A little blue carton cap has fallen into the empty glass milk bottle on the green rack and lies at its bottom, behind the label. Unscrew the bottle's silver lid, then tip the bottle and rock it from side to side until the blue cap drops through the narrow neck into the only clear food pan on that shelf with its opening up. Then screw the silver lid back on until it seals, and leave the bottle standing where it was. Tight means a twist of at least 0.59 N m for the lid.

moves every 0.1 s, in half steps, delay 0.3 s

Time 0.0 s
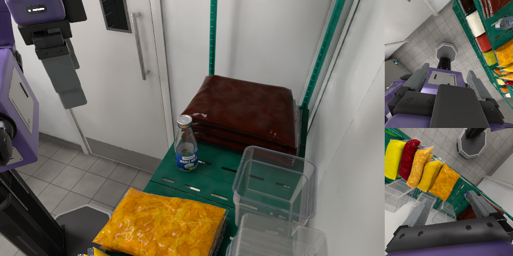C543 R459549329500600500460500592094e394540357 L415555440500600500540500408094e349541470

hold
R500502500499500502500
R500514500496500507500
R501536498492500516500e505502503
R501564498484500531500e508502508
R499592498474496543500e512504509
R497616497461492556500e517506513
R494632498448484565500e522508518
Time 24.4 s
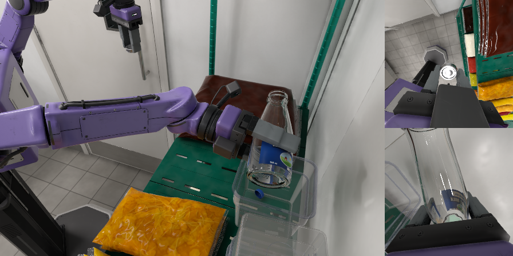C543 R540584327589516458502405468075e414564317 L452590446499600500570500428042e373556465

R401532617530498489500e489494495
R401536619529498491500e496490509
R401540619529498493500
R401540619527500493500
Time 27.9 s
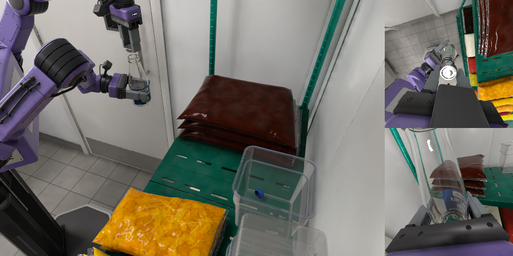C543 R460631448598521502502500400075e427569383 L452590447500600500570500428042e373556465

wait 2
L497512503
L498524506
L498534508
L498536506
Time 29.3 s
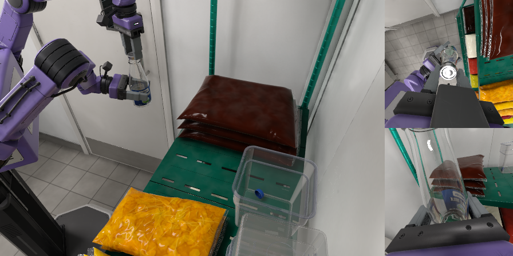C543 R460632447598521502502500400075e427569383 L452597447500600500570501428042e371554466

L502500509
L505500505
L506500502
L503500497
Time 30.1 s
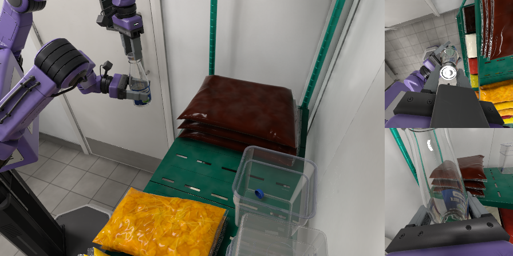C543 R460632447598521502502499400075e427569383 L452598448499600500570500428042e371554467

hold
hold
L498502499500522500500
L498502499500550500500
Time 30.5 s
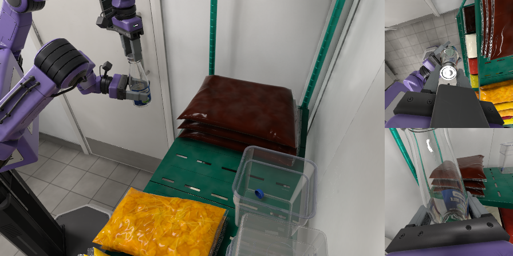C543 R460632447598521502502499400075e427569383 L452599447500600500570500428042e371554467

L498502499500588500500
L498504499500618500500
L498504501500640500500e514512543
L498504499500650500500
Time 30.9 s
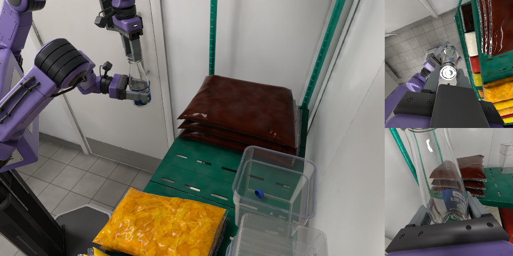C543 R460632447598521502502500400075e427569383 L452598447500600500555500416042e371554468

L498504501500652500500
L498504501502654501500
L498504499502654501500e520526540
L498504499502654501500
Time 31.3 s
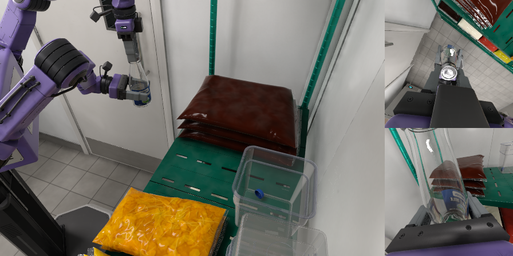C543 R460632447598521502502500400075e427569383 L452599447501600499482500402042e373556474

L498504499502654501500
L498504501502654501500
L498504501502654501500e525536531
L498504501502654501500
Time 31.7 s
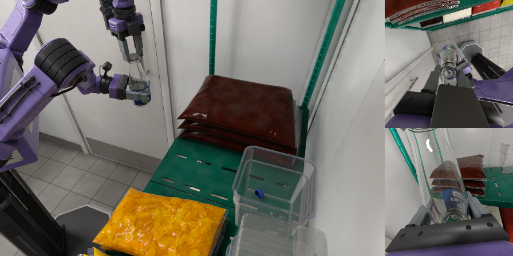C543 R460632447598520502502500400075e427569383 L452599447500600499416500445042e376560480

L498504501502654501500
L499504502500654500500e527544524
L500504500500654500500
L498504499500654500500
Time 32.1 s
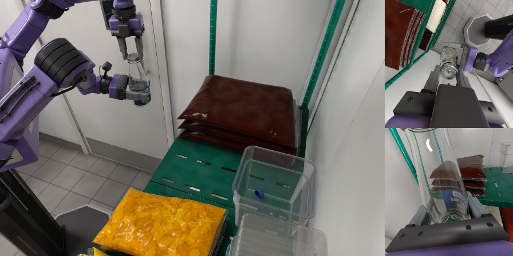C543 R460632447598520502502500400075e427569383 L451599447500600499403500524042e379565485

L498504499500654500500e527548515
L498504499500654500500
L498504501500654500500e520536509
L498504501500650500500e513522505
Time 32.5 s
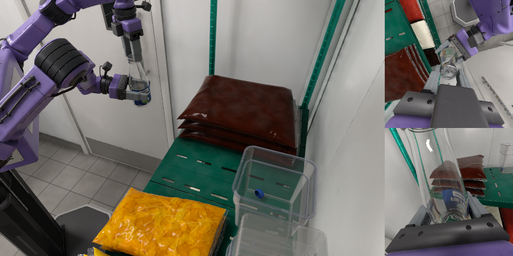C543 R460632447598520502502500400075e427569383 L452599447500600500451500587042e383571487

L498504501500636500500e505510503
L498502499500616500500e502504501
L498502499502590501500
L498502499502568501500
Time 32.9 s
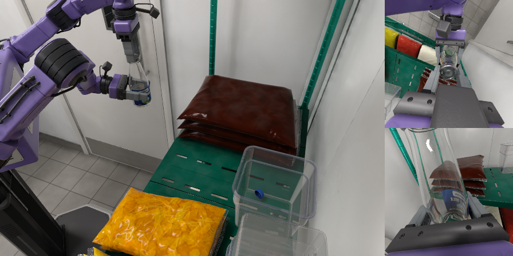C543 R460632447598520502502500400075e427569383 L452599447500600499528500596042e385576489

L498504499502544501500
L498504501
hold
hold
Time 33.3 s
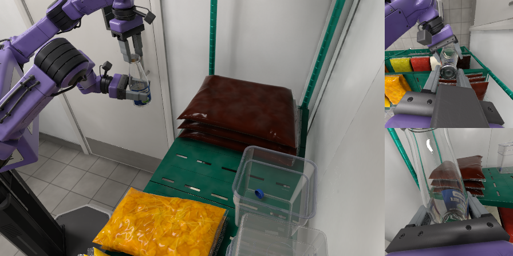C543 R460632447598520500500500400075e426569384 L452599447500600499563500578042e386576488

hold
L498502499502508501526
hold
hold
hold
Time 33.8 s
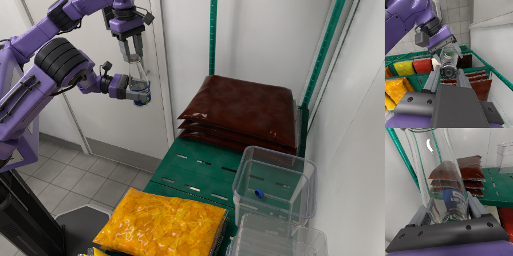C543 R460632447598520499499500400075e426569384 L452599447500600499565500576042e386576489

hold
L498492501
L498482501e494484492
L494466500e485468488
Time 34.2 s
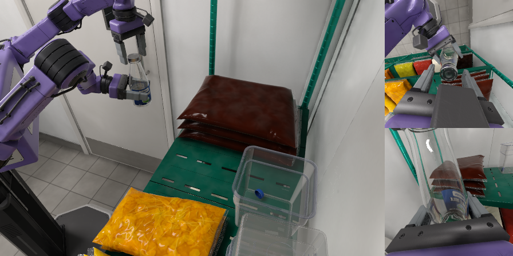C543 R460631447598521502503500400075e427569383 L452600447500600500567500574068e386577488

R499498498 L485454500e476456488
R501500488500502500500 L466448504
R503504474500504500500 L449448507
R510512447500510500500 L435456512
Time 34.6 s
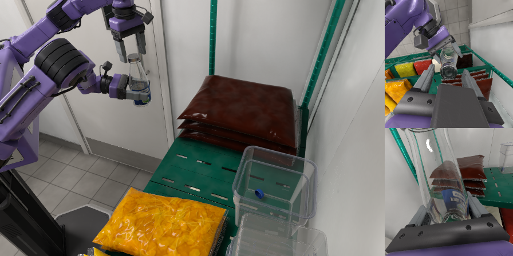C543 R460632447598521502502500400075e427569383 L451597448500600500567500574068e384573487

R516518422500516500500 L429468512
R524526393500522500500 L440480509
R528530375500524500500 L453488504
R532530364500522500500 L473492501
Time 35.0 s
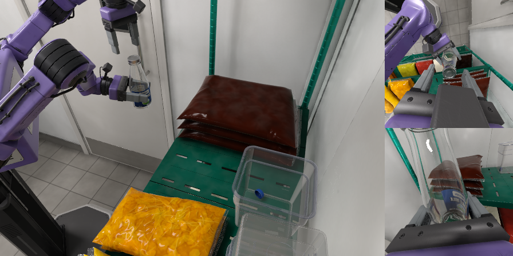C543 R461633443598521500500500400075e428568380 L444589449500600500567500574068e378567491

R535528358500518500500
R539524359
R542520362
R546516370
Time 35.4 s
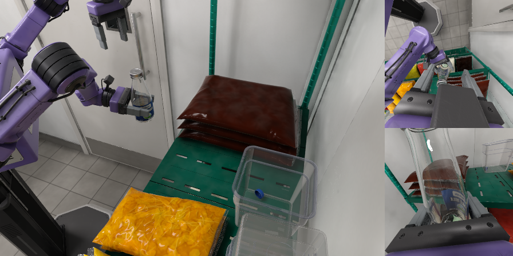C543 R465637424597521489488500401075e431568371 L437587450500600500567500574068e375565495

R552514379e500498388
R565510395500506500500e499504402
R575508412500512500500e500512419 L498500501
R589504430500520500500e505520441
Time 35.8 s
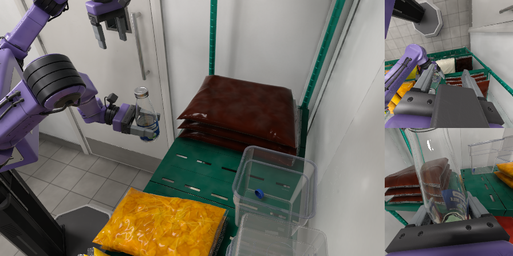C543 R472641403597521486485500401075e432567354 L437587450500600500567500574068e374565495

R598504443500524500500e511526459
R601504452500526500500e514528477
R596504457500524500500
R581508465500520500500
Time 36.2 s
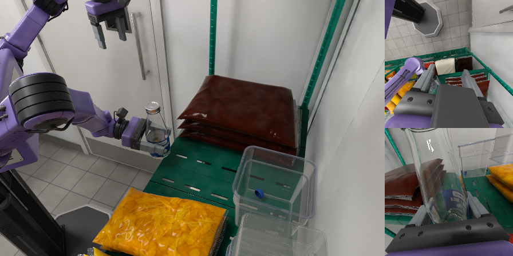C543 R484643389596521479479500402075e433570343 L437587450500600500567500574068e374565496

R561512473500516500500
R539516483
R520518493500506500500
R506516500
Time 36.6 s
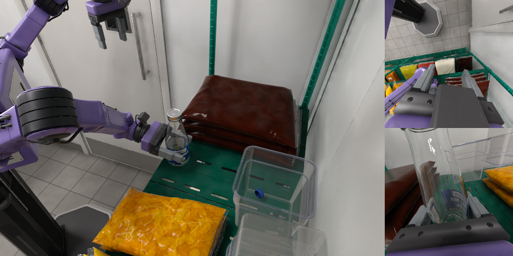C543 R499644382592521468467500406075e435574342 L437587450500600500567500574068e374565496

R500510500
R498504501
hold
hold
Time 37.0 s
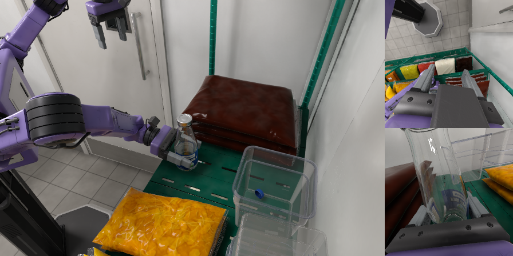C543 R503647381591521464464500407075e437577343 L437587450500600500567500574068e374565496

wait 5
L499500502
hold
hold
R500502500500500500519
hold
hold
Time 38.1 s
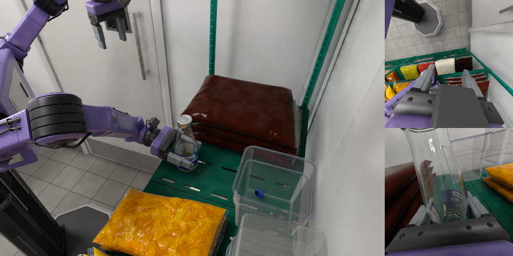C543 R503648381591521464463500407075e437577343 L437587450500600500567500574068e374565496

hold
R496498501
R489496503
R475490510
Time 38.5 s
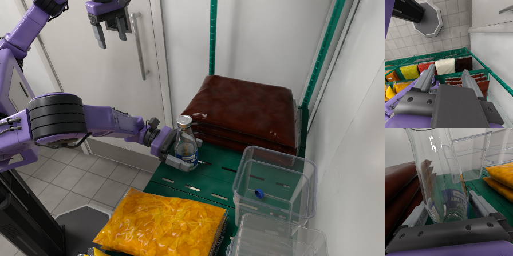C543 R503648381591521464463500407094e437577343 L437587450500600500567500574068e374565496

R456484517
R438478525
R422472529
R412466535
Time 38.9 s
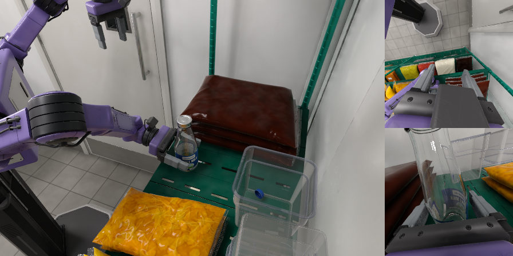C543 R500647382591521464463500407094e437576344 L437587450500600500567500574068e374565496

R404460537
R403458539
R407458538
R422466531
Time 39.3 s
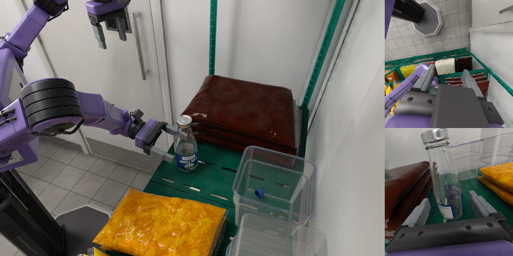C543 R487642387591521465464500407094e434570348 L437587450500600500567500574068e374565496

R442474524
R463484515
R481490508
hold
